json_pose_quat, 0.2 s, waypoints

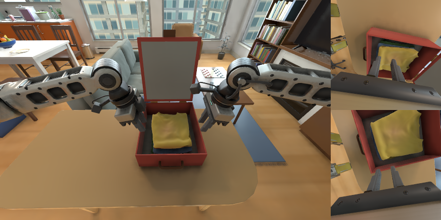R 405 -137 195, 7 21 -98, 100 0 7, 28. L 405 84 195, 8 -26 -96, 100 0 8, 28. Base. Head 0 43. Camera 123 0 529, 73 0 -68, 0 -100 0
{"right": {"position": [0.405, -0.137, 0.195], "rotation": [0.047, -0.700, -0.706, -0.100], "gripper": 0.028}, "left": {"position": [0.405, 0.084, 0.195], "rotation": [0.118, 0.704, 0.698, -0.064], "gripper": 0.028}, "base": [0.000, 0.000, 0.000], "head": [0.001, 0.751]}

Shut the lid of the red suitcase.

{"right": {"position": [0.423, -0.127, 0.226], "rotation": [0.020, -0.695, -0.706, -0.133], "gripper": 0.035}, "left": {"position": [0.400, 0.102, 0.200], "rotation": [0.116, 0.701, 0.701, -0.060], "gripper": 0.037}}
